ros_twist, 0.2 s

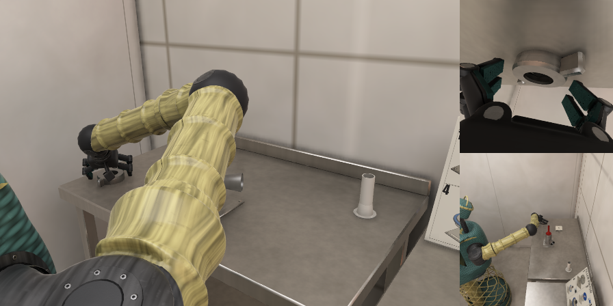R 966 206 26, 68 20 -71, -28 96 0, 112. Base. Camera -162 -363 545, 92 14 -36, 14 -99 -3

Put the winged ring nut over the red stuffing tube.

twist: {linear: {x: 0.000, y: 0.000, z: 0.000}, angular: {x: 0.00, y: 0.00, z: 0.00}}
gripper: {position: 0.073}
cmd_vel: {linear: {x: 0.000, y: 0.000}, angular: {z: 0.00}}
